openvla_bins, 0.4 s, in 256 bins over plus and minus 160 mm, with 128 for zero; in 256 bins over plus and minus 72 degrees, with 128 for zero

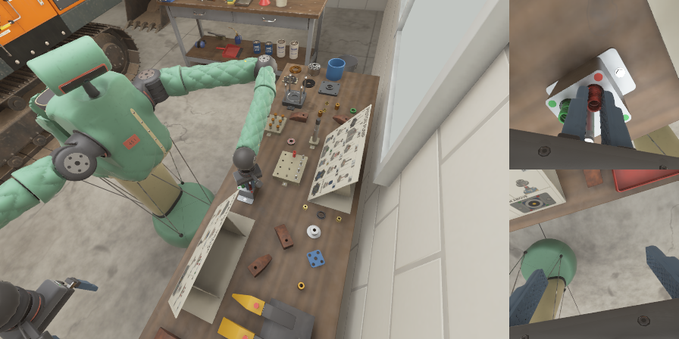R -447 353 562, 8 55 83, -42 77 -47, 110. L -21 75 1027, 8 56 83, -92 37 -15, 15. Base. Camera 984, -8 -55 -83

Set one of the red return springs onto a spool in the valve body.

128 128 128 128 128 128 255 128 130 130 128 128 128 62 128 128 128
